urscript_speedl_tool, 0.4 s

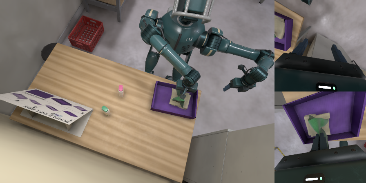R 330 924 342, 8 100 -2, -97 8 21, 3. L 630 889 351, 0 100 -1, 100 0 -5, 80. Base. Camera 1883, 5 94 35, 100 -5 0

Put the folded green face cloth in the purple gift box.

speedl(in_tool([-0.001, 0.100, 0.067, 0.20, 0.01, 0.00]), a=5) # right
rq_move(255) # right
speedl(in_tool([0.000, 0.000, 0.000, 0.00, 0.00, 0.00]), a=5) # left
rq_move(69) # left
set_base([0.000, 0.000, 0.000])
